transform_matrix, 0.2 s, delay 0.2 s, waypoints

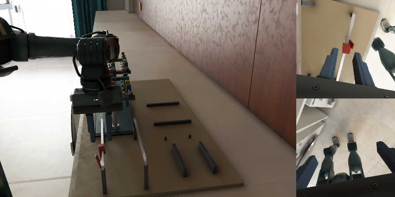R 395 -133 258, 0 0 -100, 0 -100 0, 110. L 421 249 134, -1 1 -100, -72 -69 0, 29. Base. Camera 878 -189 481, -54 75 -37, 82 58 -2
right matrix: 1.000 -0.002 0.000 0.395 -0.002 -1.000 0.000 -0.133 0.000 0.000 -1.000 0.258; gripper: 0.110
left matrix: 0.693 -0.721 -0.011 0.421 -0.720 -0.693 0.015 0.249 -0.018 -0.002 -1.000 0.134; gripper: 0.029
base: 0.000 0.000 0.000

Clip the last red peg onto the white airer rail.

right matrix: 1.000 -0.002 0.000 0.395 -0.002 -1.000 0.001 -0.133 0.000 -0.001 -1.000 0.258
left matrix: 0.692 -0.722 -0.010 0.420 -0.722 -0.692 0.016 0.249 -0.018 -0.004 -1.000 0.122
